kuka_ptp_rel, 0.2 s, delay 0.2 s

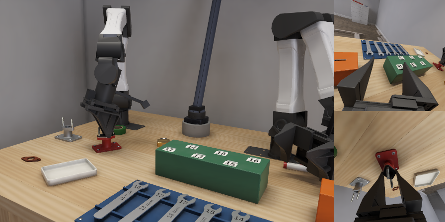R joints 34 -3 123 52 107 63, 286 -163 50, 28 -16 -95, 51 86 0, 32. L joints -63 -6 161 28 8 95, 284 353 114, 88 -46 -15, -44 -89 14, 75. Camera 917 414 319, -84 -49 -23, -51 86 2

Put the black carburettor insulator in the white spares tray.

R: PTP_REL {A1 0.00, A2 -0.16, A3 -2.63, A4 3.33, A5 -0.01, A6 0.13}
R: GRIP(31.2)
